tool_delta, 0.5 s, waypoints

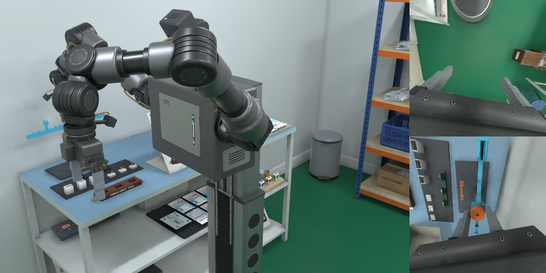R -658 669 1887, 0 100 0, -89 0 47, 35. L -280 471 876, 0 100 0, 64 0 -77, 110. Base. Camera 1703, -1 38 93, 100 2 0

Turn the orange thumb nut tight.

R500500500500500501465 L501499500500500500500 B500500499
